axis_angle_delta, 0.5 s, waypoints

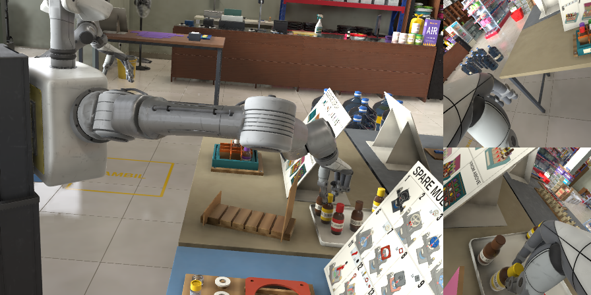R 645 -444 86, 0 0 -100, 100 0 0, 8, tips 16 33 134, 17 66 135, 7 47 80, -11 43 70. L 453 499 247, 0 0 -100, -100 0 0, 104, tips 9 10 133, 25 -112 135, 7 -113 135, -11 -113 131. Base. Camera -430 -1271 655, 60 74 -32, 79 -61 7

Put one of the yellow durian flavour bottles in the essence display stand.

right position: 0.1 1.1 8.2; rotation: -0.06 -0.33 0.94 0.8; gripper: 0.0; thumb: 0.1 1.6 -0.5; index: 0.2 -1.5 -0.5; middle: 0.0 0.0 -0.7; ring: 0.0 0.0 -0.6
left position: 0.0 0.0 0.0
base: 0.0 0.0 0.0
